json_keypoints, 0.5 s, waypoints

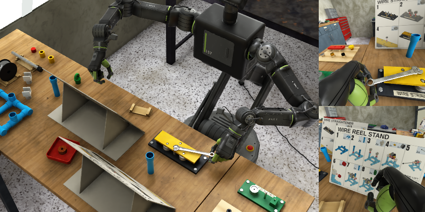R 555 -282 146, 2 52 -86, 100 -1 1, 8, tips 18 31 107, 18 63 108, 7 44 74, -10 40 66, -22 39 59. L 547 272 40, 26 -45 -86, -90 -43 -4, 5, tips 18 -32 106, 18 -60 108, 6 -46 63, -11 -43 55, -22 -42 50. Base. Camera 1493 802 1497, -52 -44 -73, -63 78 -2
{"right": {"points": [552.7, -343.7, 249.0, 540.7, -281.5, 146.2, 568.3, -281.7, 146.6], "thumb": [18.0, 30.8, 106.6], "index": [17.7, 62.6, 107.8], "middle": [6.7, 44.0, 73.8], "ring": [-9.8, 40.2, 65.6], "little": [-21.5, 39.4, 59.4]}, "left": {"points": [516.0, 326.3, 142.7, 535.5, 266.8, 39.5, 558.3, 277.7, 40.6], "thumb": [17.7, -32.4, 105.9], "index": [18.3, -60.1, 107.5], "middle": [6.1, -45.6, 62.7], "ring": [-10.6, -43.4, 55.2], "little": [-22.1, -42.1, 50.2]}, "base": [0.0, 0.0, 0.000]}

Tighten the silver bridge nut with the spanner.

{"right": {"points": [553.5, -343.4, 249.0, 541.3, -281.5, 146.0, 568.5, -281.6, 146.3], "thumb": [17.9, 31.3, 106.9], "index": [18.3, 62.0, 107.9], "middle": [6.7, 44.0, 73.9], "little": [-21.2, 38.7, 58.6]}, "left": {"points": [576.8, 343.4, 142.4, 581.5, 280.9, 39.5, 601.3, 283.8, 40.6], "thumb": [19.1, -39.0, 102.7], "index": [19.9, -50.1, 102.3], "middle": [6.1, -45.6, 61.7], "ring": [-10.4, -43.1, 55.1], "little": [-21.7, -41.9, 50.5]}, "base": [-0.1, -0.4, 0.000]}
